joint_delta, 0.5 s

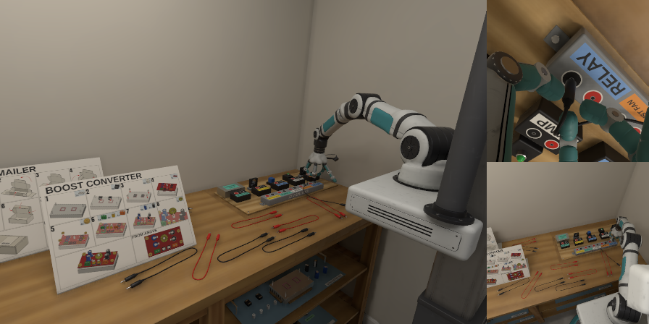R joints 30 70 52 -1 54 -109, 693 -364 76, 6 -5 -100, 17 98 -4, 22, tips 0 -19 133, 113 -36 129, 11 15 133, -11 16 133, -113 -37 129. Torso joints 814. Base. Camera -198 864 570, 76 -59 -28, -60 -80 4

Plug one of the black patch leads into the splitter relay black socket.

R497506489500505503495t500504500i500500500m498497500r502497500l500500500 B500500500
